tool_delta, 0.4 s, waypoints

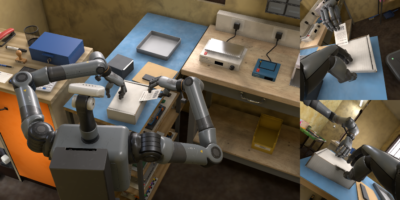R -3 1277 1377, -58 79 20, -74 -62 28, 29, tips 17 22 124, 25 67 124, 6 67 124, -14 67 121. L -205 1308 1390, -18 98 -11, -97 -20 -12, 41, tips 17 -18 123, 26 -75 124, 6 -77 126, -15 -75 121. Base. Camera 2282, -1 69 72, 100 2 0

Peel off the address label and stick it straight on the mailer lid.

R489486472506499497495t500505500i500499500m500500500r500499500 L508483507499500500501t500500500i500499500m500498500r500500500 B500500500
